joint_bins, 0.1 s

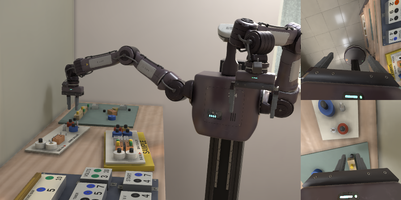R joints 9 122 -93 52 -16 69 60, 30 -834 95, 0 1 -100, 22 -97 -1, 32. L joints 156 5 -143 76 -84 72 130, 493 137 318, 0 0 -100, 0 -100 0, 110. Torso joints 612. Base. Camera 1528 207 560, -91 -36 -22, -37 93 5

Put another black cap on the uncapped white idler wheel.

132 125 124 125 128 127 127 74 128 128 128 128 128 128 128 255 128 128 128 128
